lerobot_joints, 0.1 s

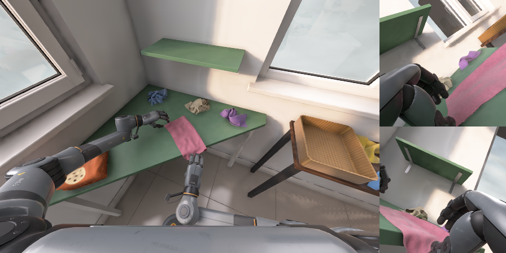R joints 5 24 -79 92 -81 -89 121, 396 -12 812, 82 -5 -58, 55 -27 80, 30, tips 17 26 123, 26 72 124, 6 73 124, -15 71 121. L joints 35 51 -62 65 -10 40 60, 633 156 825, 30 -51 -81, -36 72 -59, 32, tips 17 -22 124, 26 -71 124, 6 -71 124, -15 -71 121. Torso joints 657. Base. Head 0 50. Camera 127 1 1406, 64 0 -77, 0 -100 0
{"right_j1.pos": 5.2, "right_j2.pos": 24.1, "right_j3.pos": -78.7, "right_j4.pos": 92.3, "right_j5.pos": -81.3, "right_j6.pos": -89.5, "right_j7.pos": 121.3, "right_grip.pos": 32, "right_thumb_x.pos": 17.2, "right_thumb_y.pos": 25.6, "right_thumb_z.pos": 123.0, "right_index_x.pos": 25.8, "right_index_y.pos": 71.7, "right_index_z.pos": 124.1, "right_middle_x.pos": 5.6, "right_middle_y.pos": 73.1, "right_middle_z.pos": 124.4, "right_ring_x.pos": -14.8, "right_ring_y.pos": 71.3, "right_ring_z.pos": 121.1, "left_j1.pos": 35.2, "left_j2.pos": 50.6, "left_j3.pos": -62.0, "left_j4.pos": 65.4, "left_j5.pos": -9.6, "left_j6.pos": 39.6, "left_j7.pos": 59.9, "left_grip.pos": 33, "left_thumb_x.pos": 16.9, "left_thumb_y.pos": -22.3, "left_thumb_z.pos": 123.6, "left_index_x.pos": 25.7, "left_index_y.pos": -70.9, "left_index_z.pos": 124.4, "left_middle_x.pos": 5.6, "left_middle_y.pos": -70.6, "left_middle_z.pos": 124.5, "left_ring_x.pos": -14.7, "left_ring_y.pos": -70.7, "left_ring_z.pos": 120.9, "t1.pos": 656.7, "forward.pos": 0.0, "left.pos": 0.0, "turn_left.pos": 0.0, "pan.pos": 0.1, "tilt.pos": 50.5}

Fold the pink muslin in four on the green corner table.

{"right_j1.pos": 5.4, "right_j2.pos": 26.1, "right_j3.pos": -77.3, "right_j4.pos": 99.9, "right_j5.pos": -74.4, "right_j6.pos": -86.7, "right_j7.pos": 115.2, "right_grip.pos": 26, "right_thumb_x.pos": 17.3, "right_thumb_y.pos": 26.5, "right_thumb_z.pos": 122.7, "right_index_x.pos": 26.1, "right_index_y.pos": 69.6, "right_index_z.pos": 124.1, "right_middle_x.pos": 5.6, "right_middle_y.pos": 70.9, "right_middle_z.pos": 124.4, "right_ring_x.pos": -15.2, "right_ring_y.pos": 70.7, "right_ring_z.pos": 121.1, "left_j1.pos": 38.6, "left_j2.pos": 53.0, "left_j3.pos": -65.4, "left_j4.pos": 69.3, "left_j5.pos": -12.3, "left_j6.pos": 33.9, "left_j7.pos": 66.4, "left_grip.pos": 33, "left_thumb_x.pos": 17.2, "left_thumb_y.pos": -22.3, "left_thumb_z.pos": 123.6, "left_index_x.pos": 25.4, "left_index_y.pos": -71.0, "left_index_z.pos": 124.4, "left_middle_x.pos": 5.6, "left_middle_y.pos": -70.7, "left_middle_z.pos": 124.4, "left_ring_x.pos": -14.4, "left_ring_y.pos": -70.8, "left_ring_z.pos": 120.9, "t1.pos": 656.5, "forward.pos": -0.1, "left.pos": 0.0, "turn_left.pos": 0.0, "pan.pos": 0.1, "tilt.pos": 50.5}
